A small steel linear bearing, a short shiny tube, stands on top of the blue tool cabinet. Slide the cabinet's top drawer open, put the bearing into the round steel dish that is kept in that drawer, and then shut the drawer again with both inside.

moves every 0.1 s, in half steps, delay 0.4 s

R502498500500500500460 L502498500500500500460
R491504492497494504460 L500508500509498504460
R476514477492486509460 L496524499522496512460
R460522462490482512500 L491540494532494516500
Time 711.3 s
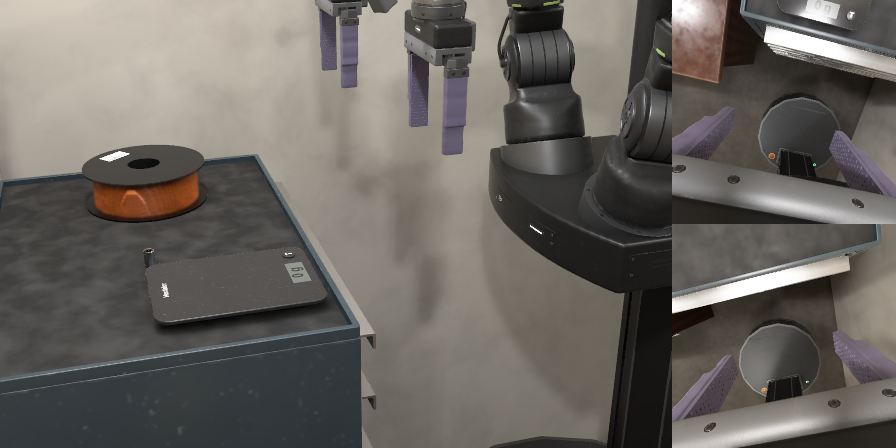C523 R499591610500600500474500597110e573518652 L529591529500600500474500597110e612518542

R446528452489482514500 L488552490534494516460
R439530444487482514460 L488558488534494516460
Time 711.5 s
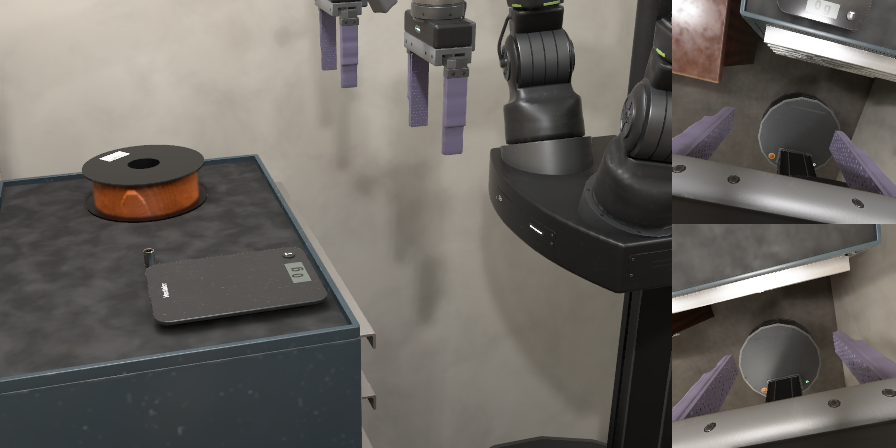C523 R498591610499600500473500596110e573519652 L529591529500600501474499597110e612518542

R437532442487480514460 L488558488534492516460
R439532444487480516460 L488558488534492516500
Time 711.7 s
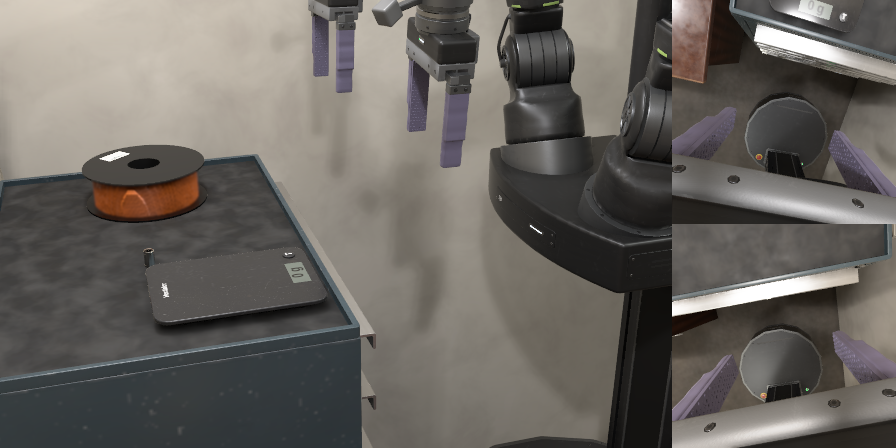C523 R496593608497600497469502595110e572519650 L528594529496600508473491596107e613518542

R439532444487480516500 L488556488532494516500
R439530444487480514500 L490554488532494516500
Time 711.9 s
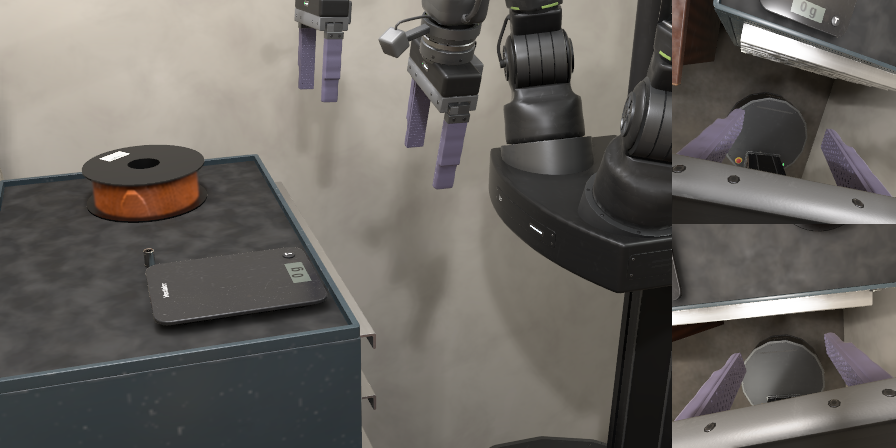C523 R488597601492599492460504592087e570519646 L526602528488596524471473592085e613519538

R439530444487482514500 L490556488532492516500
R439530444487482516500 L488556488534492516500
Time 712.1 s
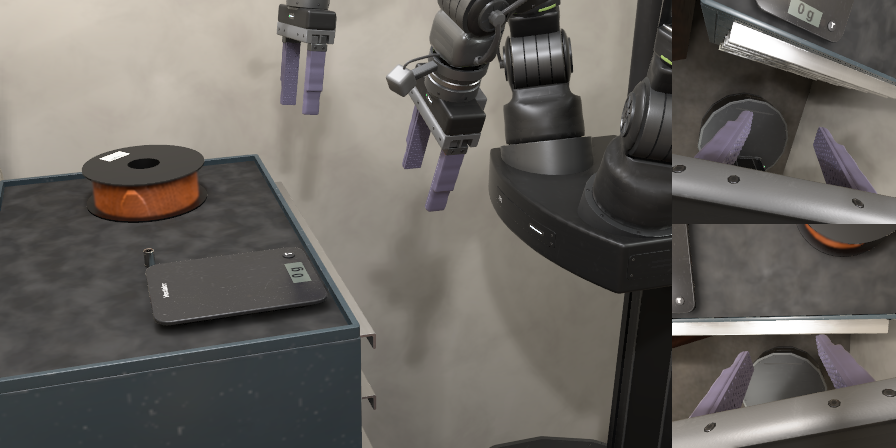C523 R481601595488598487453506588069e566521641 L525608526482591536471460587067e613520533

R439530444487480516500 L488554486534492516500e502564409
R441530445489480514500 L488552486532494516500
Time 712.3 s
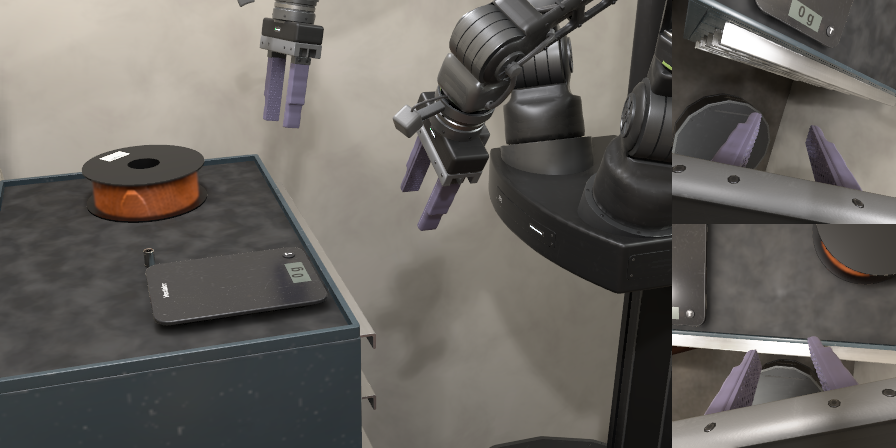C523 R474605588484597482446507584051e562523637 L523615525476585547472448580050e612523526

R440530447489480514500 L488552486531494518500
R438530446487480514500e451538477 L488554486534492516500
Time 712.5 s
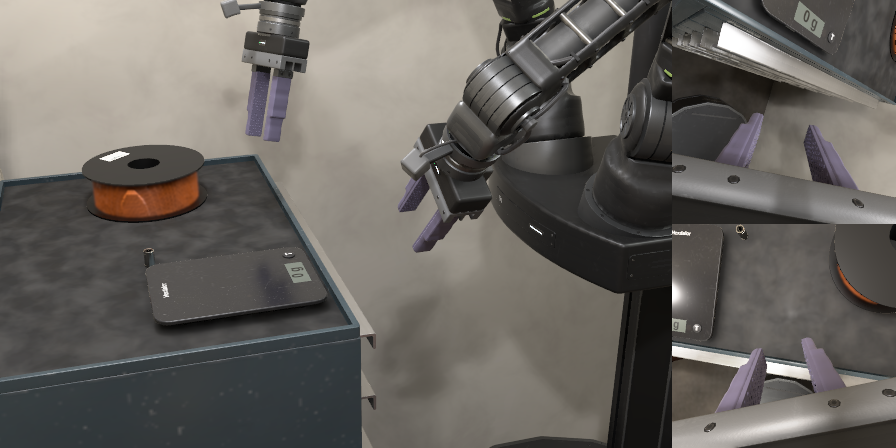C523 R467608582481595476440508580043e557525634 L522621523469576557473436572049e611527518

R439530444485482514500e449544479 L490552486534492516500
R441530445487482516500 L491552484532494516500
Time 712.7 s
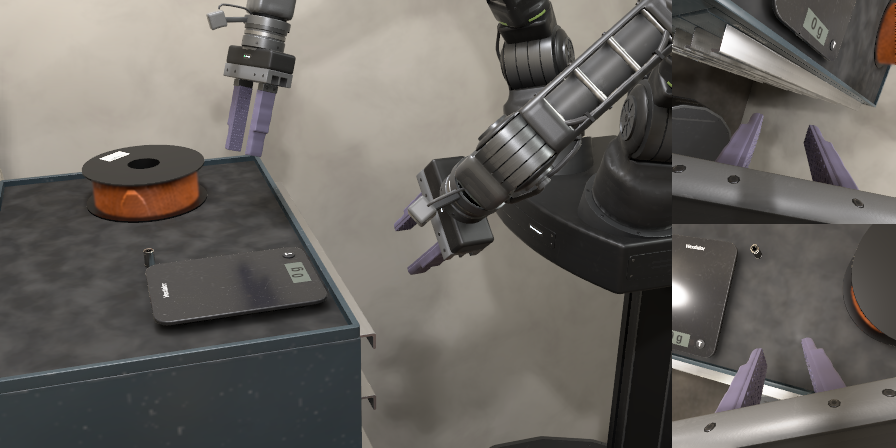C523 R460612576478593471434508574043e552529631 L520627521463566565475425562049e611534507

R441528445487480516500 L488552486532494516500
R442526449487480514500 L488548486532492516500
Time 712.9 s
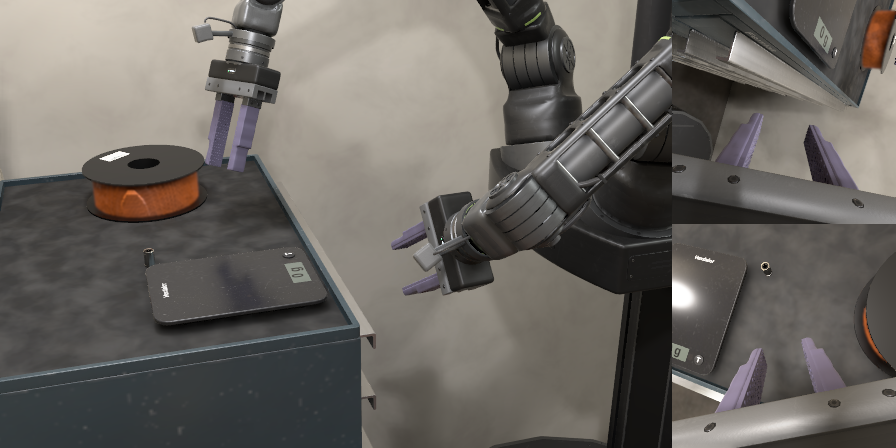C523 R454616569476591466428507569043e546533628 L519633519458555572479417551049e611543498

R447524454487480514500 L490542486532492516500
R458518460487480514500 L494532489534492516500
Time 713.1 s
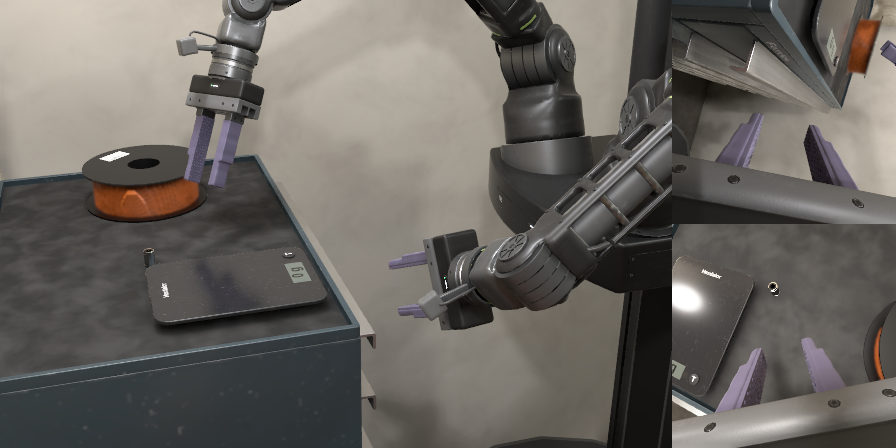C523 R447619563474588460423507563043e541538626 L518640517453542577483409539049e612555489

R471512470487482514500 L495520493534492516500
R485504483490486510500 L499510496525496510500
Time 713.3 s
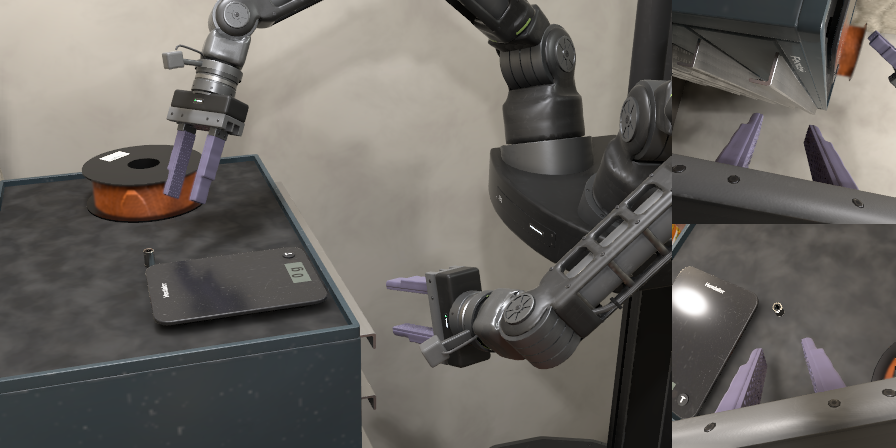C523 R440623557473585454418505557043e535544624 L516645516449529581488404527049e612567483

L500504500509498504500
hold
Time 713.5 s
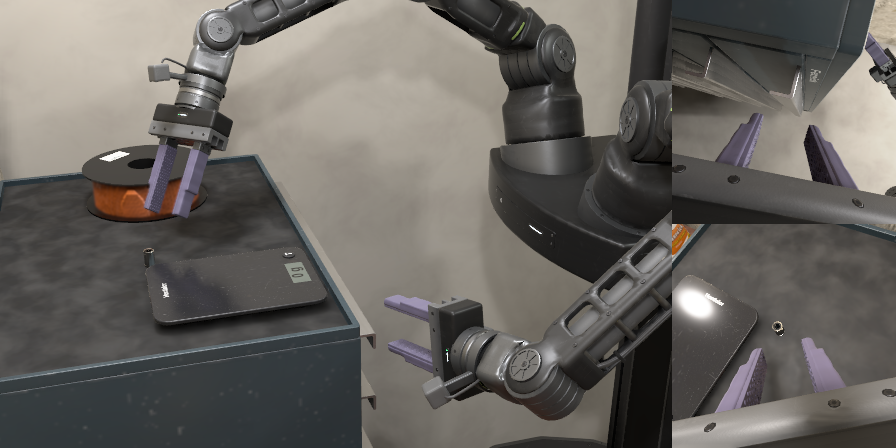C523 R435626552473581449414503550043e529551623 L515650514445515582494401514049e612580479

R502498502498500502500
hold
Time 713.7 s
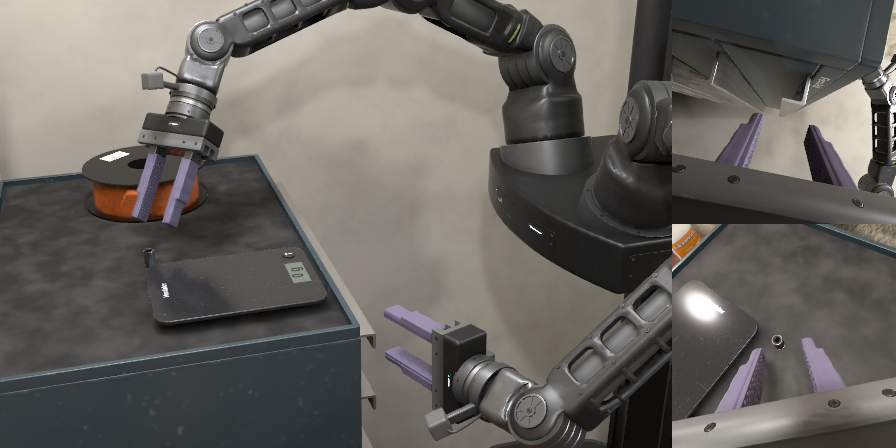C523 R432627549473578443410501544043e526556624 L514652513442502582499400502049e612591478

hold
hold
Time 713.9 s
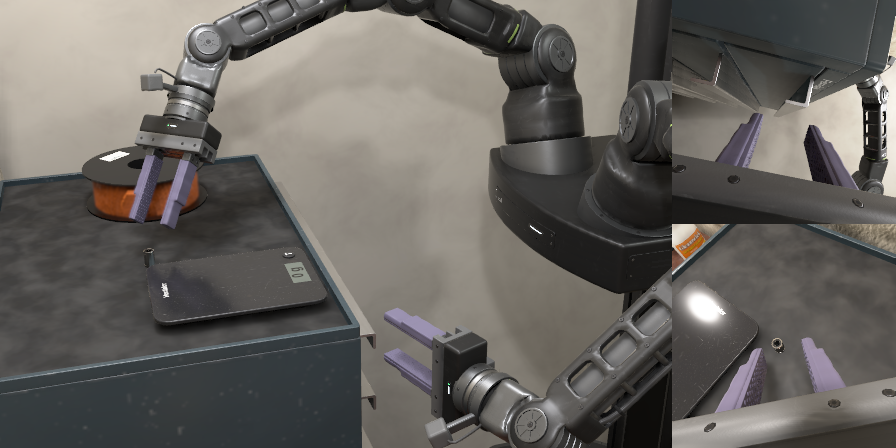C523 R431627548473577442410500543043e525557625 L514652513442500582500400500049e612595478

hold
L502496502
